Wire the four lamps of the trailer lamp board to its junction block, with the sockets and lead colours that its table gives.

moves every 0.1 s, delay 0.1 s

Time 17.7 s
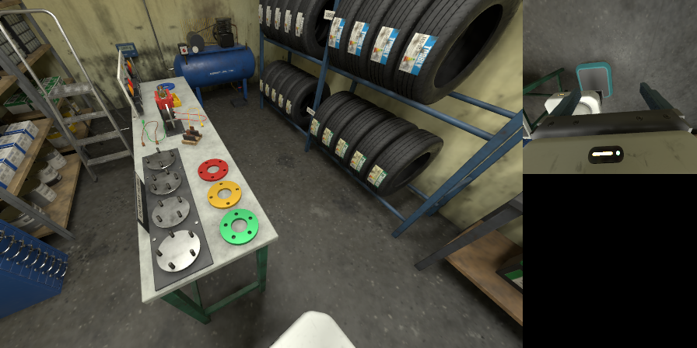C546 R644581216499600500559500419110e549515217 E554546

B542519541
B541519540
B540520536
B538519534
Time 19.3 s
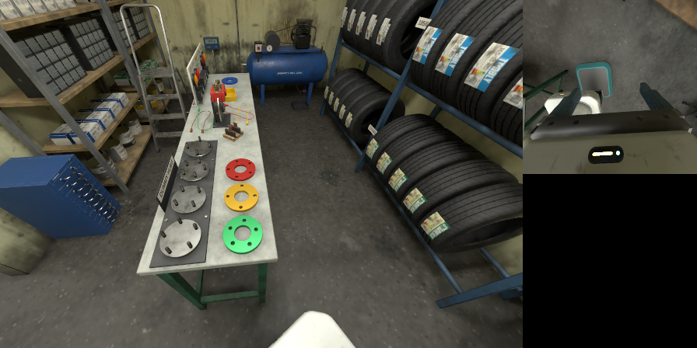C546 R644581216499600499559500419110e550515218 E554546

hold
hold
hold
hold
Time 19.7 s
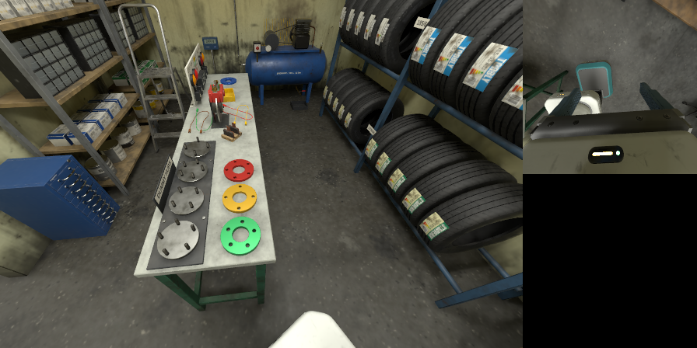C546 R644581216499600500559500419110e551515218 E554546

hold
B500500500
B501500501
B506500505
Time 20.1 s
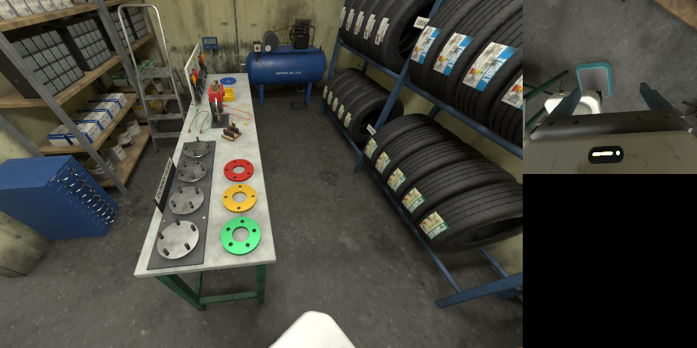C546 R644581216499600500559500419110e551515218 E554546

B512500511
B516500517
B520500522
B525500528
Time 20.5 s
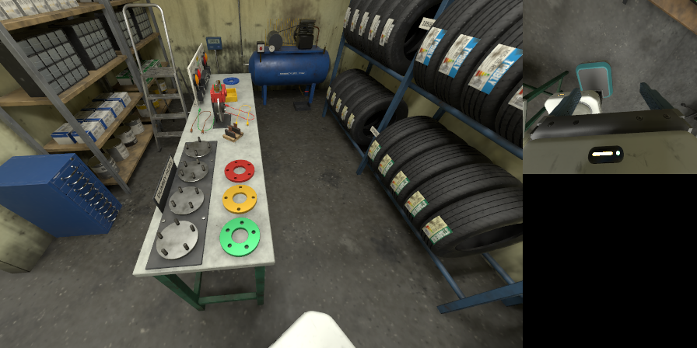C546 R644581216499600500559500419110e550515218 E554546

B529500531
B533500534
R500500500 B537500540
B540501545
